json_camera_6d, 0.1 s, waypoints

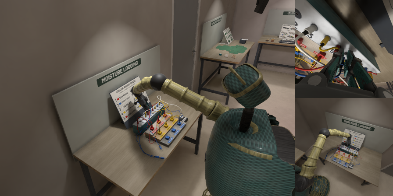R 8 110 1796, 48 77 41, 10 -52 85, 11. Base. Camera 1166, -5 -85 -52
{"arm": {"position": [0.008, 0.110, 1.796], "rotation": [-0.870, 0.368, 0.327, 0.100, -0.518, 0.850], "gripper": 0.011}, "base": [0.000, 0.000, 0.000]}

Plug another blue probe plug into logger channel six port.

{"arm": {"position": [0.004, 0.104, 1.804], "rotation": [-0.874, 0.366, 0.320, 0.101, -0.508, 0.855], "gripper": 0.000}, "base": [0.000, 0.000, 0.000]}
